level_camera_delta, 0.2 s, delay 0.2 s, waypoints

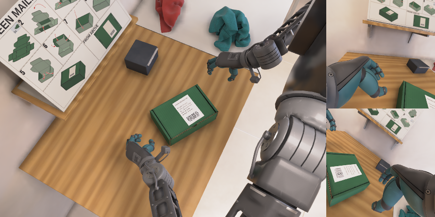R 182 961 588, -10 99 5, -90 -11 42, 63, tips 15 8 124, 24 86 125, 6 86 125, -10 40 66. L -104 976 333, 20 74 64, 96 -1 -29, 28, tips 16 -26 124, 24 -69 125, 7 -69 125, -10 -40 66. Base. Camera 1138, -4 91 42, 100 4 0

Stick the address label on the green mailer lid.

R502500501501498500501t500500500m500500500r500500500 L500500499500500500499t500500500i500499500m499500500r500500499 B500500500
